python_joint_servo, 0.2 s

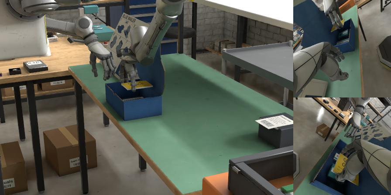R joints 92 25 -125 105 5 -7 82, 460 109 896, 0 0 -100, 0 100 0, 69, tips 11 7 134, 26 92 136, 7 93 135, -11 47 60. L joints -5 66 -16 101 -86 53 120, 426 374 864, 0 0 -100, -49 87 0, 49, tips 13 -18 134, 25 -83 135, 7 -83 135, -11 -84 131. Torso joints 810. Base. Camera -110 -1514 1477, 35 87 -35, 93 -37 -2
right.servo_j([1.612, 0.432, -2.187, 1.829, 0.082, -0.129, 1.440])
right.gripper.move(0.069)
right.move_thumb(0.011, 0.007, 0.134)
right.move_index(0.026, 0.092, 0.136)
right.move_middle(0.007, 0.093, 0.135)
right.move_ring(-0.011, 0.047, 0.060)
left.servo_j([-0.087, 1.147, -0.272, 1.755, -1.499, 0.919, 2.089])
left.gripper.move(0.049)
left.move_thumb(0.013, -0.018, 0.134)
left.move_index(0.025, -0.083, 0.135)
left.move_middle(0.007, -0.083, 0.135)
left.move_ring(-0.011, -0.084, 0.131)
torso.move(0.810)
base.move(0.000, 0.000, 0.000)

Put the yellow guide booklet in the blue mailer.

right.servo_j([1.597, 0.428, -2.186, 1.820, 0.080, -0.134, 1.436])
right.gripper.move(0.054)
right.move_thumb(0.011, 0.038, 0.130)
right.move_index(0.025, 0.077, 0.134)
right.move_middle(0.007, 0.078, 0.132)
right.move_ring(-0.011, 0.046, 0.061)
left.servo_j([-0.086, 1.147, -0.272, 1.755, -1.500, 0.919, 2.090])
left.move_thumb(0.014, -0.018, 0.134)
left.move_middle(0.006, -0.083, 0.135)
